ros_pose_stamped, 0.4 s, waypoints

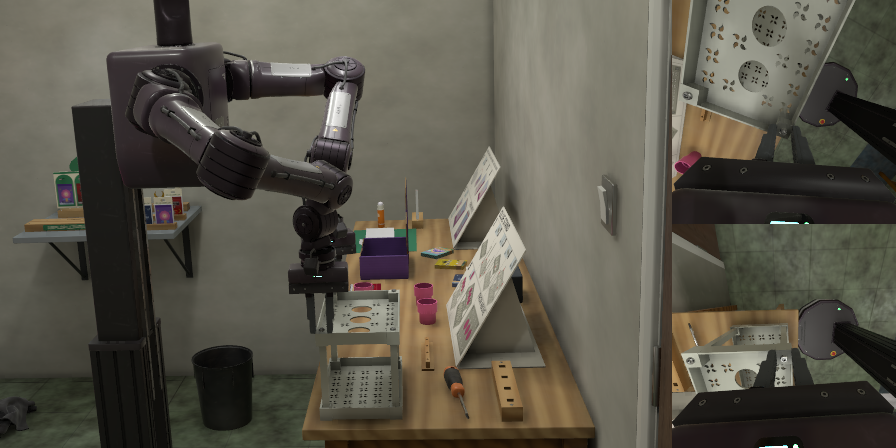R 341 -198 192, 0 0 -100, -100 -6 0, 21. L 337 41 196, 0 0 -100, -95 -31 0, 21. Base. Camera 538 -1833 787, -9 97 -23, 100 8 -5
right_pose: {position: {x: 0.3412, y: -0.1978, z: 0.1923}, orientation: {x: -0.730, y: 0.684, z: 0.002, w: 0.000}}
right_gripper: {position: 0.0209}
left_pose: {position: {x: 0.3374, y: 0.0410, z: 0.1956}, orientation: {x: 0.811, y: -0.586, z: 0.000, w: 0.002}}
left_gripper: {position: 0.0206}
base: {forward: 0.0000, left: 0.0000, turn_left: 0.000}

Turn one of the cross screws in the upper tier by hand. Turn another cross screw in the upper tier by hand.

right_pose: {position: {x: 0.3432, y: -0.1950, z: 0.1929}, orientation: {x: -0.964, y: 0.264, z: 0.001, w: 0.000}}
left_pose: {position: {x: 0.3383, y: 0.0424, z: 0.1947}, orientation: {x: 0.989, y: -0.147, z: -0.001, w: 0.002}}
base: {forward: 0.0000, left: -0.0001, turn_left: 0.000}
